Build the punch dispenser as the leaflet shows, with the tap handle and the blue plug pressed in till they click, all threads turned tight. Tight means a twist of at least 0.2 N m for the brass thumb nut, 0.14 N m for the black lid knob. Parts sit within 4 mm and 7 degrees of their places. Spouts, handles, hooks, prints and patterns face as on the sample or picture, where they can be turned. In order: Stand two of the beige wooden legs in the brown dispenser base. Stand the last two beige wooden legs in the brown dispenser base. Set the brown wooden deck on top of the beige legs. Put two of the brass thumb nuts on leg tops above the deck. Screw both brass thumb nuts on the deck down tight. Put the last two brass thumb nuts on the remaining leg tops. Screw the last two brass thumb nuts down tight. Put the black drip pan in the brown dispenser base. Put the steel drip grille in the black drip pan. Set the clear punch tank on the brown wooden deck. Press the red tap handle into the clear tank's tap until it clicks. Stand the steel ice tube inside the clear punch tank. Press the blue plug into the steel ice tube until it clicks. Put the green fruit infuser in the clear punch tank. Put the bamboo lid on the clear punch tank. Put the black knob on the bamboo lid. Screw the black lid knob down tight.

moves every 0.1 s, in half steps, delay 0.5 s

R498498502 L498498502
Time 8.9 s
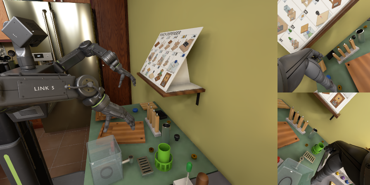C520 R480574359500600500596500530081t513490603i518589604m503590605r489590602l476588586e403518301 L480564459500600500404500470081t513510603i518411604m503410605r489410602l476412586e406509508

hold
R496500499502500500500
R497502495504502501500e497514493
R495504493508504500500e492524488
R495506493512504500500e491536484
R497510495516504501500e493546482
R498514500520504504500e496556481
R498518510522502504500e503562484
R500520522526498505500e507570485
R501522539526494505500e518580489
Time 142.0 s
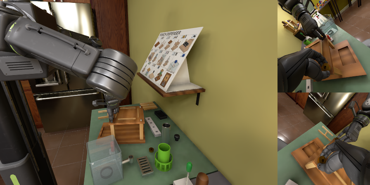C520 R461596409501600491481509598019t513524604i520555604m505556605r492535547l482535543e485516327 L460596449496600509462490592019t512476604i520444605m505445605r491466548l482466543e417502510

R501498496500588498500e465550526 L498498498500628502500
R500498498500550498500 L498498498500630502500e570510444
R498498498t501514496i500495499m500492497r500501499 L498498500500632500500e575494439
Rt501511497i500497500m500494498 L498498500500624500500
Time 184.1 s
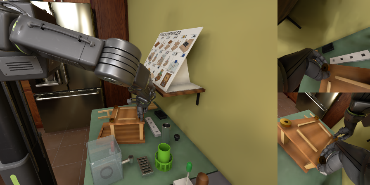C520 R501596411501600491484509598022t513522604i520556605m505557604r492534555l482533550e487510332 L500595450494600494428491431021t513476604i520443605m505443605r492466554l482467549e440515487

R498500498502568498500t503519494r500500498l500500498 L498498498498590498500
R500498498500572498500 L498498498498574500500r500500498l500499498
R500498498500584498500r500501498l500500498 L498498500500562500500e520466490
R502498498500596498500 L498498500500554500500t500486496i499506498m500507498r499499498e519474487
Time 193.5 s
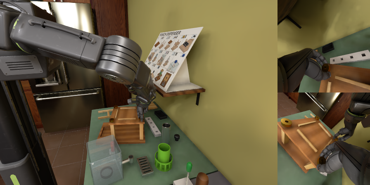C520 R501596411502600491481509598022t513521605i520555606m506556606r492533556l482533550e488509333 L500596450494600494430491429022t513478604i520443605m505443605r491466555l482468550e440516487

R498498500502566498500r500500498l500500498 L496498497500604498500t501483495m500507498r500500498l500500498
R500498498502566498500r500500498l500500498 L498498498498588500500r500500498l500500498
R500498498500572498500 L498498498498574500500i498509497r500500498
R500498498500584498500r500500498l500500498e477556492 L498498498498562500500
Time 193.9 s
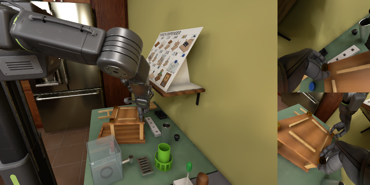C520 R501596411499600490506510599019t512523604i520553605m505555605r492533553l482533548e489505334 L500596450491600497406491468019t513476604i520444605m505444604r492466552l483467547e437514491

R500498498500596498500 L498498498500554500500t500486496i498507498m500506498r500499498l500499499e526466483
R500498498500612498500 L498498498500550500500t500489497i499505499m501505499e519478485
R501498496500616498500r500501498l500501499e484548540 L498498498500546498500e510496492
R498498498500588498500 L498498500500532498500m501505498r500499499l500499499
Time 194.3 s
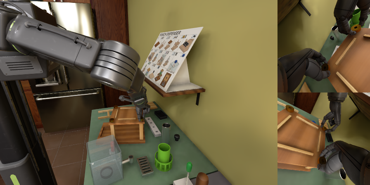C520 R501596411496600492542509590019t512523604i520553605m505556605r492534551l482533546e486511329 L500596450491600503404491526019t513476604i521445605m505444605r492466550l482467545e436507496

R498498498 Lt500487496i499507498m500506498
Lt499489497i499506498m500505498
Rr499501499l500501499 Lr499499499
hold
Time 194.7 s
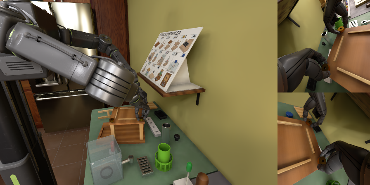C520 R501596411492600495584509554019t512523604i520553605m505556605r492533549l482533544e483521328 L500596450492600505417491555020t513476604i520444605m505444605r492466548l482466544e439501494

hold
Rt502509498i499495499m500495499 L498498498t500494498i499503499m500503499
Rt500499500i500499500m500499500r501499501l500499501 Lt501500500i500500501m500501500r501500500e493514503
Ri500501500m500501500 Lt500501500i500499500m500499500
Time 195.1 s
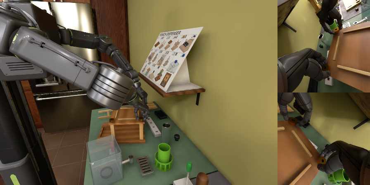C520 R501596411492600498596508527019t512523604i520553605m505556605r492534548l482534543e481525333 L500596450493600506423491563020t513476604i520444605m505444605r492465547l482465543e440501494

R498498500500498500500t500499500i500501500m500502500 L496498499500498500500t500501500i500498500m500498500e491516506
R496486499500486500500t500499500i500502500m500502500 L496486499500486500500t499501500i500498500m500497500e488506510
R498474498500468500500t500498500i500503500m500503500 L494474497500472500500t500502500i500497500m500497500e483504517
R498474498500436500500t500493500i499510500m500507500r499500502l501499502 L494474497500452500500t499507500i500493500m500493500r500502502l500501503e474520519
R496484499500404500500i499509500r499499503l501499503 L496484497500432500500i500494500r500502505e473538515
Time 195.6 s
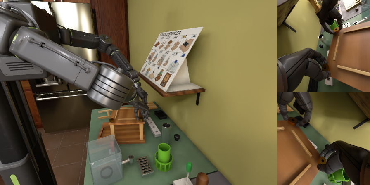C520 R501596411492600498596508527021t512522604i521554606m505556606r491535547l482535543e481525333 L501596450493600506423491563021t514478604i520444605m505444605r491464547l482465543e439501494

R496492499502384500500t501495500i499506500r500500506e523434474 L500492500500410498500l500502505e472554507
R496496499502378502500e527422495 L502496500500392498500l500500503e483560493
R498498500502384502500r500500503l500500504 L502496502501378496500l500500503
R498496500502392500500r500500502 L502496502501372496500r500500502e513552464
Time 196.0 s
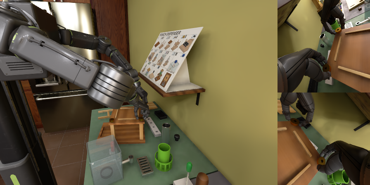C520 R501594411492600497594508534025t512520604i521556606m505559606r492534548l481534543e482523332 L500594450492600505419491558026t513479604i520442605m505441605r492464547l482465543e437502496

R502494500502402498500e522436543 L500498502501380496500e527538454
R506494499502412498500l500500501 L498498502502390498500l500500501e538522450
R504494501502426498500r500500501 L496498499502408498500r499500503l501501501e542506453
R498496502504450501500 L494498497502440500500
